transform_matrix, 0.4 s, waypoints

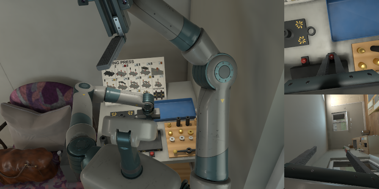R -2 -6 1904, -93 -35 9, 1 -25 -97, 128. L 614 275 882, 12 8 -99, 53 -85 0, 20. Base. Camera -316 -307 2119, 63 41 -66, 49 -87 -7
right matrix: -0.364 0.005 -0.931 -0.002 0.902 -0.247 -0.354 -0.006 -0.232 -0.969 0.085 1.904; gripper: 0.128
left matrix: 0.837 0.534 0.118 0.614 0.529 -0.845 0.075 0.275 0.140 0.000 -0.990 0.882; gripper: 0.020
base: 0.000 0.000 0.000

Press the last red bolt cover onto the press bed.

right matrix: -0.364 0.005 -0.931 -0.002 0.902 -0.246 -0.354 -0.006 -0.231 -0.969 0.085 1.904
left matrix: 0.843 0.525 0.120 0.614 0.519 -0.851 0.076 0.275 0.142 -0.001 -0.990 0.881; gripper: 0.030
base: 0.000 -0.001 -0.001
